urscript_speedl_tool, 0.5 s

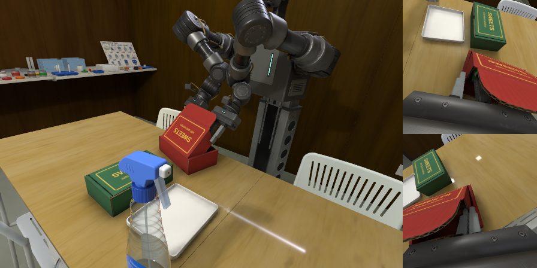R -56 341 855, -55 72 -42, -55 7 83, 2. L 58 338 705, -53 74 -41, -67 -7 74, 22. Base. Camera 457, 3 42 91, 100 -7 0

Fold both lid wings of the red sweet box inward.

speedl(in_tool([0.000, 0.000, 0.000, 0.00, 0.00, 0.00]), a=5) # right
rq_move(254) # right
speedl(in_tool([0.001, -0.016, -0.024, -0.10, -0.08, 0.00]), a=5) # left
rq_move(200) # left
set_base([0.000, 0.000, 0.000])
